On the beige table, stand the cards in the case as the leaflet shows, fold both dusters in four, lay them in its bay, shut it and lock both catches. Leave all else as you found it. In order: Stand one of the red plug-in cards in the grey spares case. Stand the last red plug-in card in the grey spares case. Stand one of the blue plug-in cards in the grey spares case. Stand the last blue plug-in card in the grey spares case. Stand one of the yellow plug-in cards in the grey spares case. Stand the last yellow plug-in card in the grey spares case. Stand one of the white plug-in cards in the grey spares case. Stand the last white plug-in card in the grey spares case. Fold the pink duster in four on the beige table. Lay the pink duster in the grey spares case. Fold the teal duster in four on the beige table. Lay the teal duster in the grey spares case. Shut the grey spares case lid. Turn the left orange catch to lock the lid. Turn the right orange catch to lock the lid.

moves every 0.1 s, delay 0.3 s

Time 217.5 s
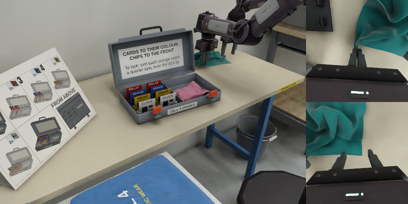C532 R605647612494599509591501541060e679561577 L569649589496600507586500551003e592581505

R497503496500501501500e498507492
R493508493501502501500
R493511493
R497512496
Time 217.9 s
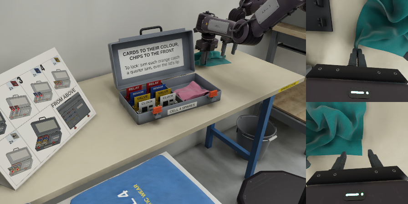C532 R605648612494599509591502541060e681567574 L569649589496600507586500551003e592581505

R500512498
R501511499
R502508499
R502505499
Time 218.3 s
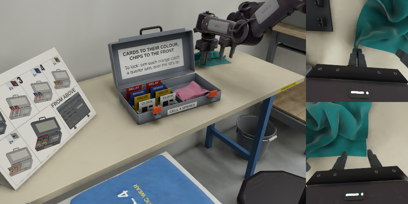C532 R602653610493599510592502539057e678567572 L569649589496600507586500551003e592580505

R502503499
R502501498
hold
hold
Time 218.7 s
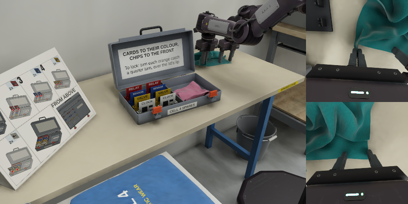C532 R602657610493599510592502539057e677566571 L569649589496600507586500551003e592580505

R502501498500501500496
hold
hold
hold
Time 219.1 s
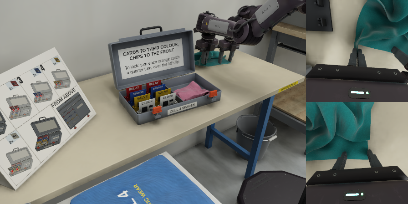C532 R602657610494599511592501539058e677566571 L569649589496600507586500551003e592580505

R502501498499500501495
hold
hold
R502501498500500500500
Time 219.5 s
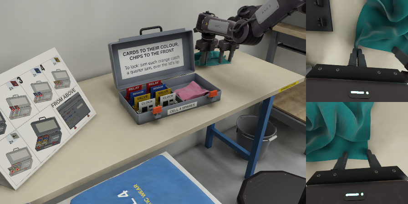C532 R602657610494599510592502539049e676566571 L569649589496600507586500551003e592580505

R502501498500500500496
hold
hold
hold
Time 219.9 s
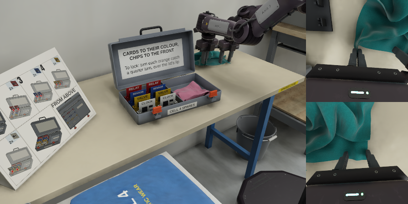C532 R602657610494599511592501539045e676566570 L569649589496600507586500551003e592580505

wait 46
R502501498500500501495
hold
hold
hold
hold
hold
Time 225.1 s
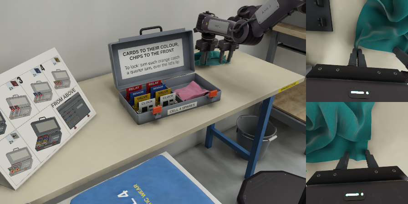C532 R602657610494599511592502539044e676566570 L569649589496600507586500551003e592580505

R503501498500500500495
R502501498
hold
hold
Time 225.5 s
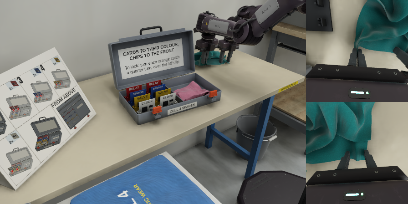C532 R602657610494599511592501539035e676566570 L569649589496600507586500551003e592580505

R503501498499500501496
hold
R502501498
hold
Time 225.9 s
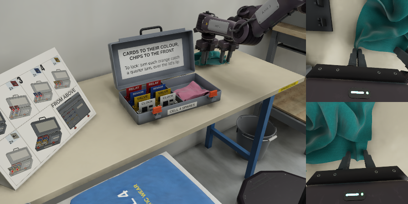C532 R602657610494599511592502539031e676566570 L569649589496600507586500551003e592580505

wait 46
R503501498500500500495
hold
R502501498
hold
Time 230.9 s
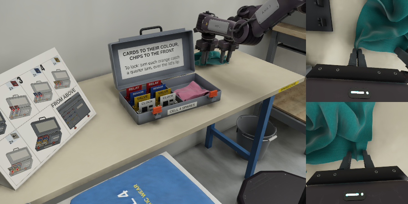C532 R602657610494599510592502539031e676566570 L569649589496600507586500551003e592580505

hold
R502501498500500501495
hold
hold
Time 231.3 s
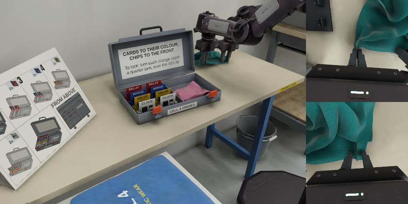C532 R602657610494599511592501539027e676565570 L569649589496600507586500551003e592580505

R503501498500500500496
hold
R502501498499500500497
hold
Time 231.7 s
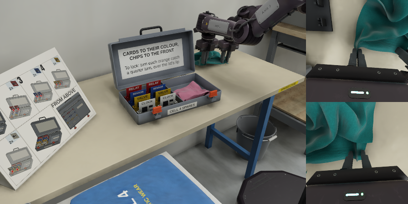C532 R601657610494599511592502539018e676566570 L569649589496600507586500551003e592580505

hold
hold
R502501498500500500497
hold
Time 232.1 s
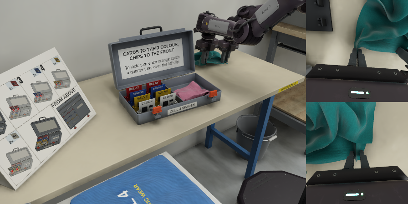C532 R601657610494599510592502539015e675565570 L569649589496600507586500551003e592580505

hold
R502501498500500501494
R502501497500500501494
hold
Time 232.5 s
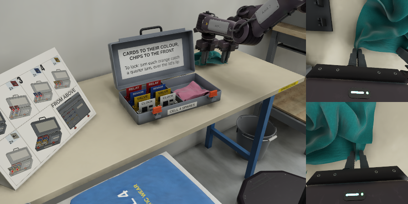C532 R601657610494599510592501539013e675565570 L569649589496600507586500551003e592580505

R503501498
hold
hold
hold
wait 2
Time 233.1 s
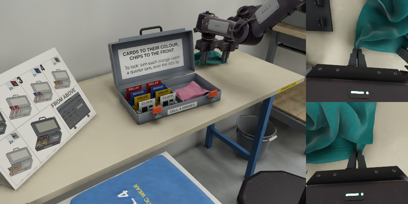C532 R601657610493599510592502539005e675565570 L569649589496600507586500551003e592580505

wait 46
R502501498
hold
hold
hold
Le493494504
Le487489506
R502501498500501500495 Le484486507
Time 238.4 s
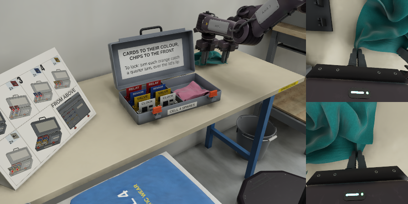C532 R601657610493599510592502539005e675565570 L569649589496600507586500551003e592580505

Le484484508
Le485484508
R503501498 Le486483508
Le487483508
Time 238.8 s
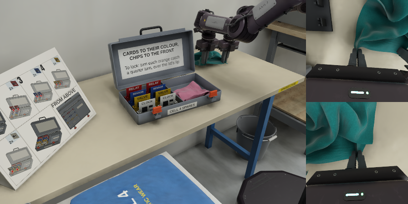C532 R601657610494599510592502539003e675565570 L569649589495600507586500551003e586576507

L502498500e489483508
Le490484508
Le491484508
Le492483508
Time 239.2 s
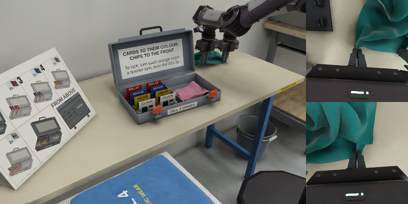C532 R601657610494599510592502539002e675565570 L569649589495600507586500551003e580569509

Le493482509
Le494482509
Le496484509
Le497485509
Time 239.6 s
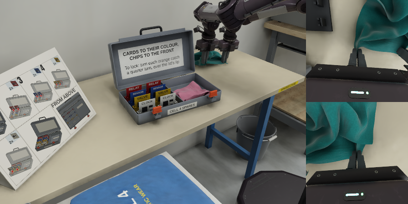C532 R601657610494599511592502539002e675565570 L569649589496600507586500552003e575563511

Le497484509
Le498484509
Le500485510
Le500484510
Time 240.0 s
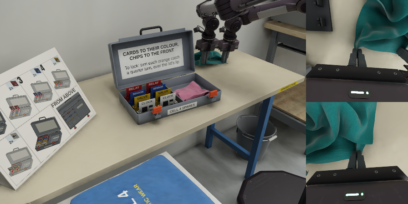C532 R601657610494599511592502539002e675565570 L569649589496600507586500551003e572556514

R503499498500499500500 L502498499501500500500
R504497497500498501500 L502496498502500499500e497495501
R504494497499498501500 L503494497503500498500
R504490497499498502500 L504491497504500497500
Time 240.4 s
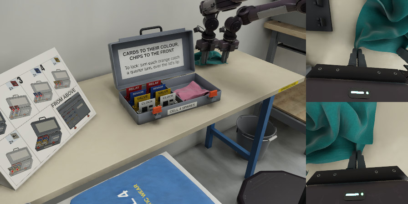C532 R601657610494599510592502539002e675566570 L569649589495600507586500552003e571550516

R504487497499497502500 L504490496504500497500
R504487498499496501500 L505489496503500497500
R503487498499496501500 L506486497503500499500
R504488498499497502500 L507483497503500500500
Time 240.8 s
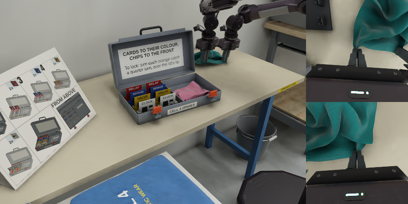C532 R602654609491599509590504543002e680568572 L570646588499599513586494551003e566548511

R505489498499497502500 L508481497502500501500
R504488497499497502500 L509479497502500501500
R504487498500497502500 L509479497502500501500
R505486498500497501500 L509480497501499501500e496489500
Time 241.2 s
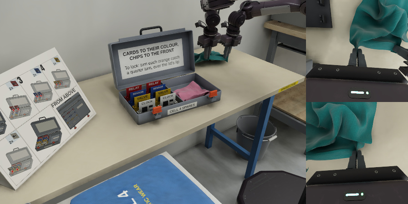C532 R602649608488599507588507547002e683569573 L572639587500599517586491551003e562547506

R507483497500498501500 L509479497501499501500e496487501
R509478496501499502500e509501505 L509479497502500501500e496490499
R511475496502500502500 L510479497502500501500
R511475496502500501500 L509479497502500501500
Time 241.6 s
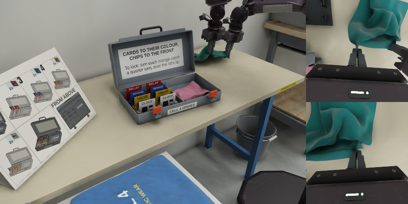C532 R604642608486599507586509551002e687571574 L576630586498598519585492552003e559542504

R511475496502500501500 L509479497502500501500
R510474497502500501500e506493511 L509480497502500501500
R505474498503500502500e510474529 L508482498
R507481498e513459539 L506485498501500501500
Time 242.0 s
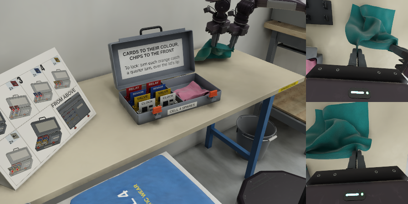C532 R608632606483598510585509551002e691573575 L580621585497597522585491551003e557539502

R511487498e511466529 L506487498
R511485498500500500500e508477518 L507486497501500501500
R510479496501500501500e508475517 L508483496502499501500
R511476496502500501500e510471518 L509481495502500501500e499487501
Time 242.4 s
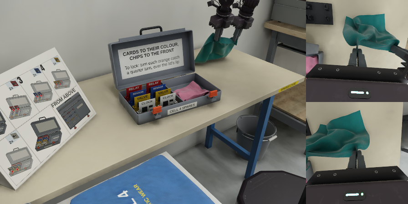C532 R611623605482597513585509551002e697561588 L582614584495597524586491551003e556537501

R511475496502500501500e510471515 L510481495502500501500e497481504
R511476495502500501500e509473513 L510483495e499481503
R512477495502500501500e509475511 L509484495501500501500e500484503
R512478495502501501500e509476509 L509484495501500501500e500487502
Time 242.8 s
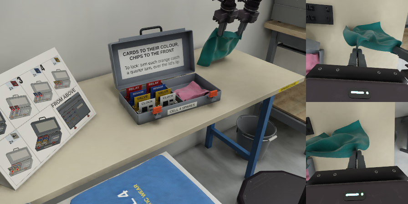C532 R615613604480597516585509551002e702549595 L586607583493596527585491551003e555531501

R511479494e508478507 L510484494501500501500e499486503
R510480493501500501500e507479506 L510485494e500483503
R511481493502500501500e508480505 L510485494501500500500e502481500
R512482493502500501500e509480504 L510484494502500501500e502483500
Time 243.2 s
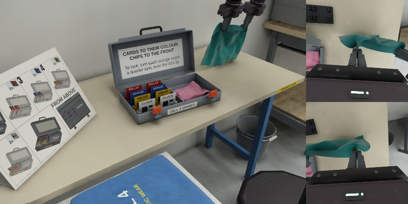C532 R620604602479596519586509551002e707539599 L589600581492596528585492551003e554524501

R512482492501500501500e509480504 L510484493e501486501
R511481492501500501500e508480503 L510485493501500501500e502486502
R511481493502500501500e508481502 L509485494e502484501
R512482493e508481501 L509485494502500500500e503485501
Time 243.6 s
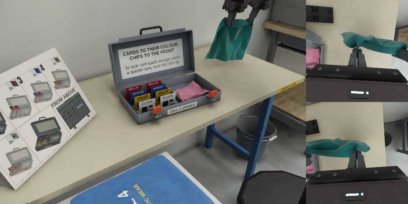C532 R625596599477595521586509551002e711529601 L593593578491595530586492551003e555516501

R512482492501500501500e508481501 L510485494502500501500e503485501
R510483492502500501500e507482500 L509486494e503485501
R509487494e505486500 L507489495501499500500e503487500
R506491496e503492500 L505492496e502494500
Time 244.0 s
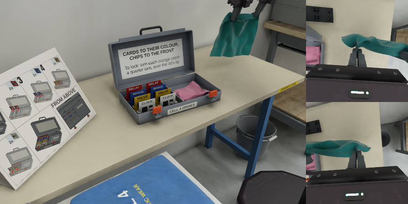C532 R630588596476594524585509551002e715520602 L597587576490594532586492551003e555509501

R503496498500500500500
hold
hold
hold
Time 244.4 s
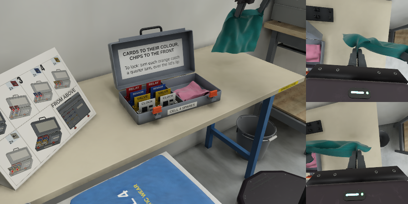C532 R632584594475594525586509551002e717516602 L599583575490594533585491552003e556506501

hold
R501499498
hold
hold
